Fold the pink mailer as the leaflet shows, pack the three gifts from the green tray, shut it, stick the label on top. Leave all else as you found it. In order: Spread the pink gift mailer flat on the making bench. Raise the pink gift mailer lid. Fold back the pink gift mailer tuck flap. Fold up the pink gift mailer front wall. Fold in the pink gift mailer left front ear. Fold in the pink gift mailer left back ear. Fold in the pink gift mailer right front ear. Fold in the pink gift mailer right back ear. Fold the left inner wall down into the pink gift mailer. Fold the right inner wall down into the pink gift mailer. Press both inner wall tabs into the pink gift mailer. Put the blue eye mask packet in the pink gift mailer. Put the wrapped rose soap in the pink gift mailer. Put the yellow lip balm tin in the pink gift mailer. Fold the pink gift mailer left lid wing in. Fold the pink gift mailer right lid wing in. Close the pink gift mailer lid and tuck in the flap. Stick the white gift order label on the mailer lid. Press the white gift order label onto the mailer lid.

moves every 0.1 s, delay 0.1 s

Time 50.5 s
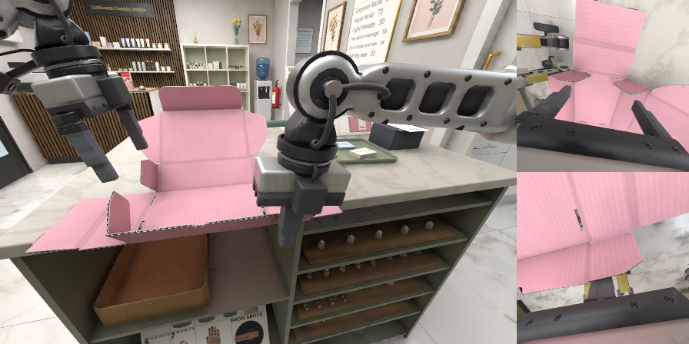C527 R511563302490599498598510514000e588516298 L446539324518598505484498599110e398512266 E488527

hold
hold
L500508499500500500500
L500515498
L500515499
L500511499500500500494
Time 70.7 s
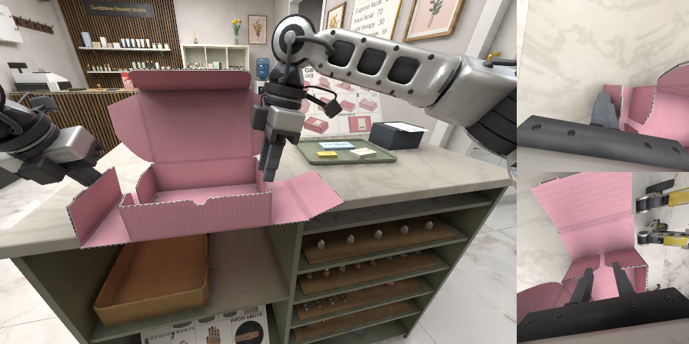C527 R504549333481598499516502401036e577516303 L425558331512589544598483508000e379533251 E488527

L508479502502499504500e507486508
L511474502e507485507
L516473503e509485509
L522475504
L527479505503501500500
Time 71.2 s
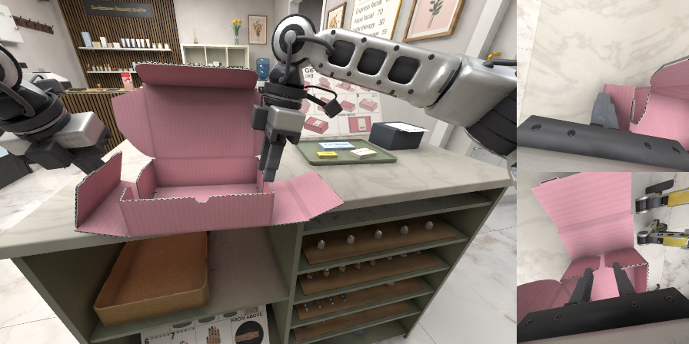C527 R504549332481598498516502401037e577516303 L429549332505589545599489511000e384526256 E488527

L532483506506500501526
L531486505510498504500
L528489504513497508536
L520496503509496508500
L512503502503496506512
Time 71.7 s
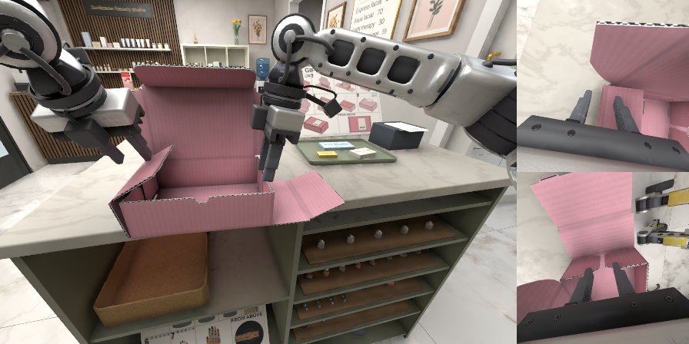C527 R504549332481598499516502401036e577516303 L444541334497582557599495512048e391520263 E488527

L505510501
L502513501
L499515501
L499514501
L499513501
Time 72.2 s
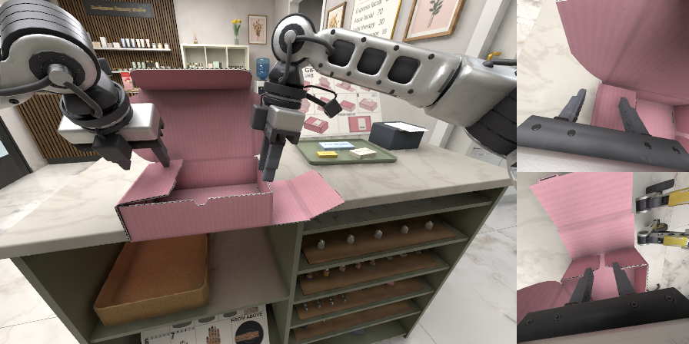C527 R504549332480598499516502401036e577516303 L447545334491580559599499516060e393520266 E488527

L500513501499500500493
L501514501
L502516501500500500484
L502519501
L500519501499500501492
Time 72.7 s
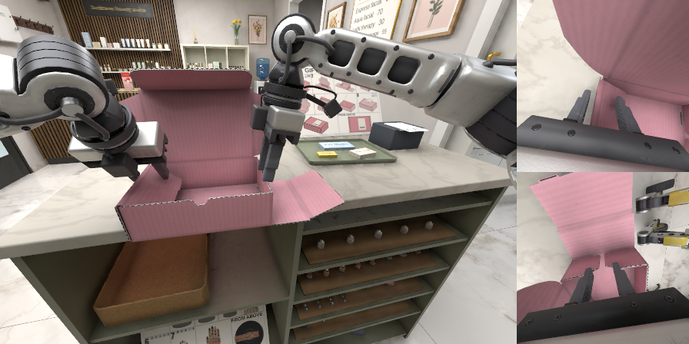C527 R504549333480598499516502401036e577516303 L448552335491580559599499516044e392523266 E488527

L499516501
R503505501501498499491 L498513500499500500489
R513497503506489499500 L498508500
R524489505512478499483 L497505500
R532486507516472499500 L498503500500500501500
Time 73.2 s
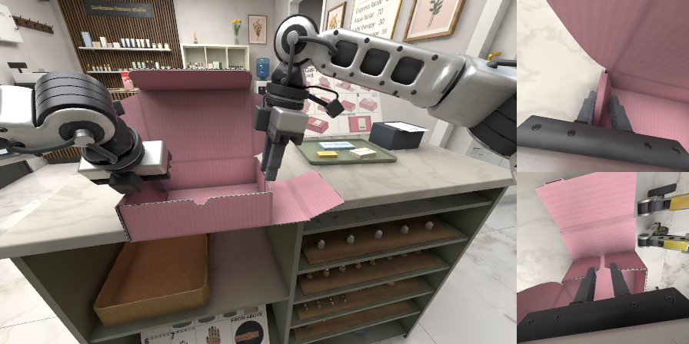C527 R506549333481598501523505403027e579516302 L448558334491581558599499516026e392526266 E488527

R534492508518469499493
R533497510518468498500e533508485
R530500511519468496495e530508484
R528502513520469494500
R526504514520470493500
